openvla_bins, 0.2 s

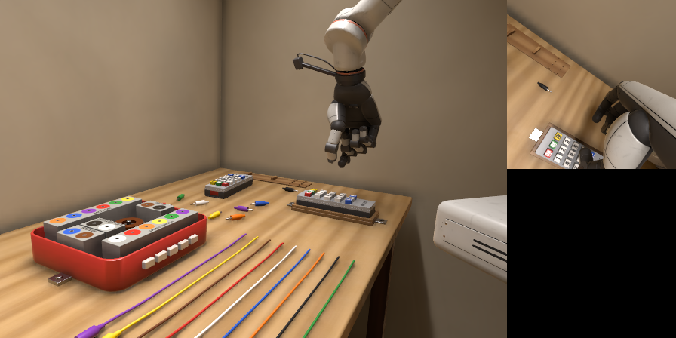R 200 -13 895, -19 98 -7, 49 15 86, 34, tips 22 28 161, 22 105 162, 9 62 105, -14 57 94, -31 56 84. Base. Camera 281, 3 -98 -21

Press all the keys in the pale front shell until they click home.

134 126 139 124 73 119 64 128 128 128 128 128 128 128 128 128 128 128 128 128 128 128 128 128 128
